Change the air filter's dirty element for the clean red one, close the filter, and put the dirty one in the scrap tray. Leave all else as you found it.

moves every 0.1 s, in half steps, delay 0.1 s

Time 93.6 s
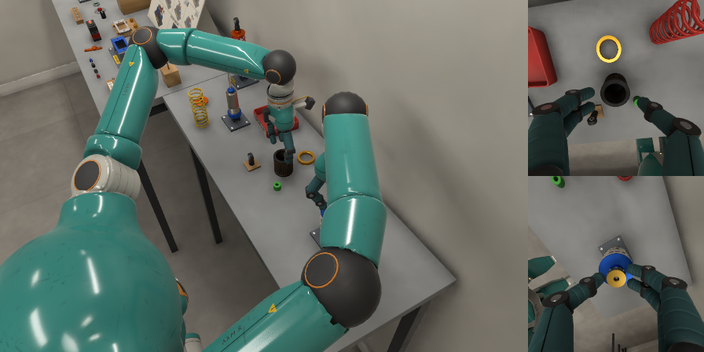C548 R525671383500600500599500515031t500475645i512524647m488523647e515615308 L499685437499600500530500405060t500539645i512462647m488462647e429624460

R500502500500386500500e510518499
R500500500500386500500
R500498500500386500500
R500500500500386500500e508518500
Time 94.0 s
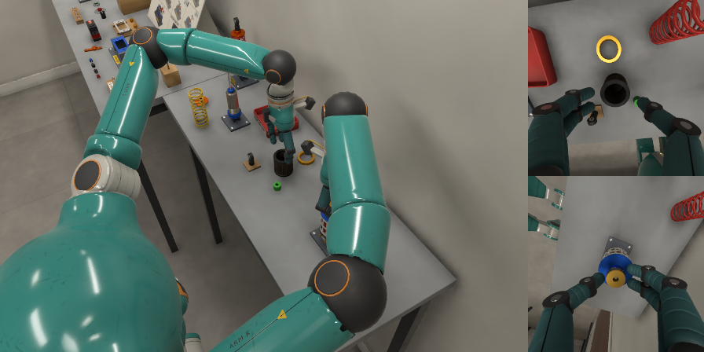C548 R525671383500600500552500585031t500475645i512524647m488523647e517619308 L499685437499600500530500405060t500539645i512462647m488462647e429624460

R500502500500386500500
R500500500500386500500e504510502
R500500500500386500500
R500500500500386500500
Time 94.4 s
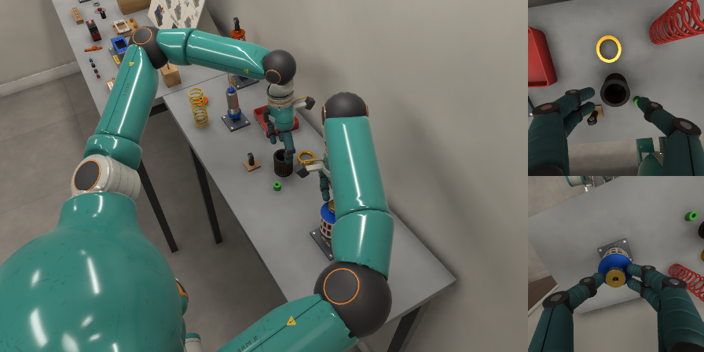C548 R525672383499600500469500595031t500475645i512524647m488523647e519623308 L499685437499600500530500405060t500539645i512462647m488462647e429624460

R500502500500386500500e506514503
R500500500500386500500
R500500500500386500500
R500502500499386499500e503512503
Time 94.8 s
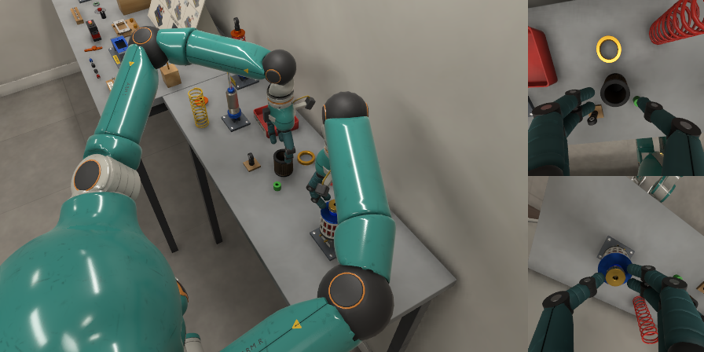C548 R524671383499600500407499538031t500475645i512524647m488523647e520626309 L499685437499600500530500405060t500539645i512462647m488462647e429624460

R500500500500386500500
R500500500500386500500
R500500500500386500500e503510503
R500500500500384500500
